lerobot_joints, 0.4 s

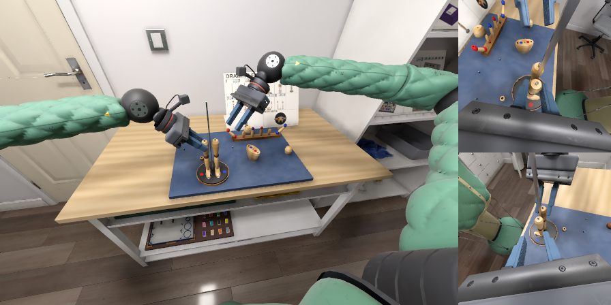R joints 106 64 -96 123 -43 68 -61, 576 -175 219, -26 66 -71, 93 38 1, 34. L joints 95 42 -90 126 -73 47 -19, 570 -67 162, -9 -71 -70, -99 14 -2, 24. Torso joints 457. Camera 142 -26 486, 73 -22 -65, -29 -96 0
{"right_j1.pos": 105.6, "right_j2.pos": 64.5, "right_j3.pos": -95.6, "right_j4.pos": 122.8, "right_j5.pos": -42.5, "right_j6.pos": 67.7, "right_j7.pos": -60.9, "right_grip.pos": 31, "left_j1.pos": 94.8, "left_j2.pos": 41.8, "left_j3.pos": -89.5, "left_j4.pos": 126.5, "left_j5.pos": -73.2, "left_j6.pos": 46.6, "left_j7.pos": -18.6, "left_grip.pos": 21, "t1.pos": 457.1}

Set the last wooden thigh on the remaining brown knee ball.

{"right_j1.pos": 105.6, "right_j2.pos": 64.5, "right_j3.pos": -95.6, "right_j4.pos": 122.8, "right_j5.pos": -42.5, "right_j6.pos": 67.7, "right_j7.pos": -61.0, "right_grip.pos": 31, "left_j1.pos": 94.8, "left_j2.pos": 41.8, "left_j3.pos": -89.5, "left_j4.pos": 126.4, "left_j5.pos": -73.2, "left_j6.pos": 46.6, "left_j7.pos": -18.6, "left_grip.pos": 31, "t1.pos": 457.0}
